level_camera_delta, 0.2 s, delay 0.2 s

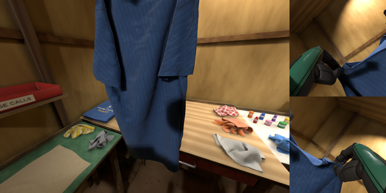R 90 -210 340, -14 62 77, -11 -78 61, 0, tips 17 46 121, 20 61 126, 3 60 125, -13 55 121, -28 56 109. L -113 -206 382, 34 63 70, -28 78 -56, 0, tips 15 -49 120, 17 -56 125, 3 -57 126, -13 -49 121, -28 -51 109. Base. Head 11 14. Camera 1314, -1 38 93, 100 3 0

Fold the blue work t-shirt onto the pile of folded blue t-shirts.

R501501505500499500500t502524487i500479492m501491496r500500500 L502502505500500500500t504480489i503519492m502511495r500500500l500500500 B499500501 E500500
